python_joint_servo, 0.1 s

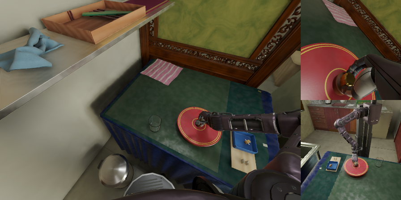R joints 74 73 -126 107 10 -42 108, 405 -366 97, -1 1 -100, 94 -35 -1, 24, tips 12 21 104, 20 57 105, 5 58 105, -9 35 48, -18 34 43. Torso joints 823. Base. Camera 125 -15 724, 62 -9 -78, -15 -99 0
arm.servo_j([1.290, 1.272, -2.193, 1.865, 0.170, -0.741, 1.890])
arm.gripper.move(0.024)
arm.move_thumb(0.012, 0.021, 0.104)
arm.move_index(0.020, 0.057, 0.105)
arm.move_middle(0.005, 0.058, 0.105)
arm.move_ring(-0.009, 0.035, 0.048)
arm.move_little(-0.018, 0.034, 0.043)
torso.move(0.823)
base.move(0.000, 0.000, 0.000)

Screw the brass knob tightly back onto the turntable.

arm.servo_j([1.219, 1.177, -2.087, 1.883, 0.356, -1.100, 2.159])
arm.gripper.move(0.010)
arm.move_thumb(0.016, 0.046, 0.095)
arm.move_index(0.018, 0.045, 0.102)
arm.move_middle(0.005, 0.046, 0.101)
arm.move_ring(-0.009, 0.036, 0.047)
arm.move_little(-0.018, 0.035, 0.043)
